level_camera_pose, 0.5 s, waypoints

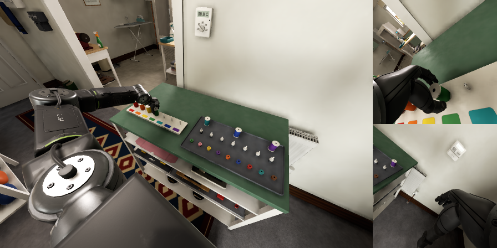R 535 275 -87, 0 100 0, 61 0 79, 81, tips 13 -10 103, 18 89 104, 3 90 105, -11 90 102, -24 88 86. L -195 503 610, 0 100 0, -18 0 -98, 42, tips 12 -12 104, 20 -66 105, 5 -66 105, -9 -34 55, -18 -33 48. Base. Head 38 46. Camera 558, 0 72 70, 100 0 0
R634569228500600500561500579081t500500500i500500500m500500500r500500500l500500500 L451626403500600500482500402042t500500500i500500500m500500500r500500500l500500500 B500500500 E500500

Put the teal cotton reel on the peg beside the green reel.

L469617399500600500473500404042m500501500r500500501l501500502 E499500
